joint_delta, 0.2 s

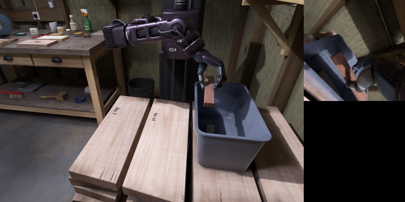R joints 93 16 -81 91 88 -57 -19, 506 127 993, 30 5 -95, -1 100 5, 22, tips 14 19 105, 18 53 106, 4 53 105, -10 49 102, -24 49 92. Torso joints 586. Camera 1044 53 1262, -83 -18 -53, -19 98 -3

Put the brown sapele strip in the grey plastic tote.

R489428507399513505438485t502531488i499480492m500494497r500496498
